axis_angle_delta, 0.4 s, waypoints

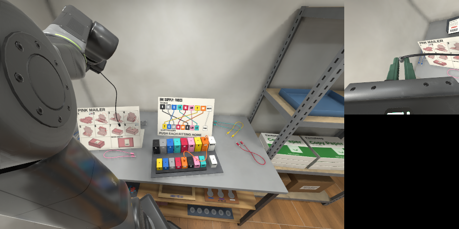R 553 -87 606, 82 32 -48, -13 -70 -70, 11. Base. Head -38 39. Camera -102 -53 791, 62 -48 -62, -61 -79 0

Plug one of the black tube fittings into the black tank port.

position: 0.0 0.0 0.0; gripper: 0.0
base: 0.0 0.0 0.0
